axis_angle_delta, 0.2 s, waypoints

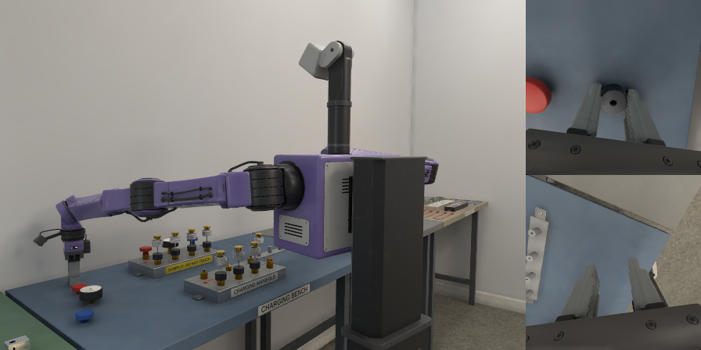R 377 -344 181, 0 0 -100, -73 -68 0, 38. L 599 549 16, 0 0 -100, 99 -15 0, 31. Base. Camera -654 812 405, 79 -62 -6, -62 -79 0

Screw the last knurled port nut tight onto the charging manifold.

right position: 0.0 0.0 0.0; rotation: -0.67 -0.36 -0.65 0.6
left position: 0.0 0.0 0.0; rotation: 0.43 -0.18 -0.88 0.5; gripper: 0.0
base: 0.0 0.0 0.0
